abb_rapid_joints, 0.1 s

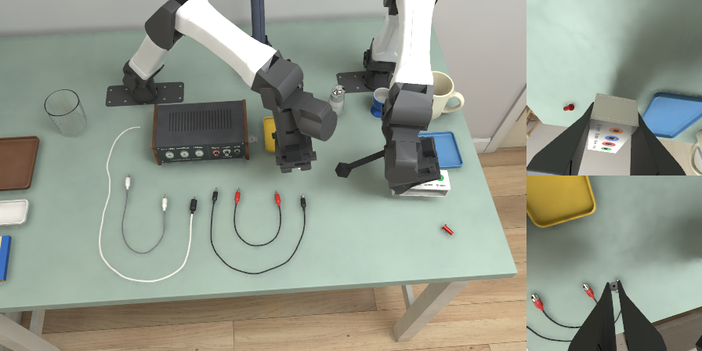R joints 50 33 72 60 94 52, 334 63 76, 22 15 -96, 2 99 16, 10. L joints 10 16 98 67 115 95, 401 272 66, 6 42 -90, -99 10 -1, 47. Camera 926 -44 998, -51 3 -86, 7 100 -1
T_ROB_R: MoveAbsJ [50.1,33.3,71.5,60.3,94.1,51.8], vmax, fine, tool0;
T_ROB_R: g_MoveTo 9.7;
T_ROB_L: MoveAbsJ [10.2,16.4,97.7,67.1,115.3,94.7], vmax, fine, tool0;
T_ROB_L: g_MoveTo 47.1;

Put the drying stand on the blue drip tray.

T_ROB_R: MoveAbsJ [46.1,31.4,72.1,63.1,87.9,53.8], vmax, fine, tool0;
T_ROB_R: g_MoveTo 5.8;
T_ROB_L: MoveAbsJ [12.6,6.7,104.8,69.0,115.5,93.4], vmax, fine, tool0;
T_ROB_L: g_MoveTo 43.5;
